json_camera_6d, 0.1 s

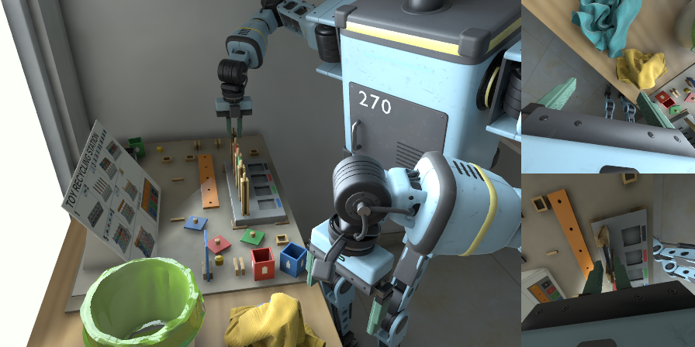R -85 -129 1317, -1 85 53, 99 -8 14, 20. L 127 197 627, -1 84 54, -65 -41 64, 110. Base. Camera 771, 1 -84 -54
{"right": {"position": [-0.085, -0.129, 1.317], "rotation": [-0.164, -0.522, 0.837, 0.987, -0.081, 0.142], "gripper": 0.020}, "left": {"position": [0.127, 0.197, 0.627], "rotation": [-0.759, 0.345, -0.552, -0.651, -0.410, 0.639], "gripper": 0.110}, "base": [0.000, 0.000, 0.000]}

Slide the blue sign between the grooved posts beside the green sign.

{"right": {"position": [-0.083, -0.139, 1.280], "rotation": [-0.168, -0.526, 0.833, 0.986, -0.091, 0.141], "gripper": 0.028}, "left": {"position": [0.127, 0.197, 0.628], "rotation": [-0.759, 0.346, -0.551, -0.651, -0.410, 0.639], "gripper": 0.110}, "base": [0.000, 0.000, 0.000]}
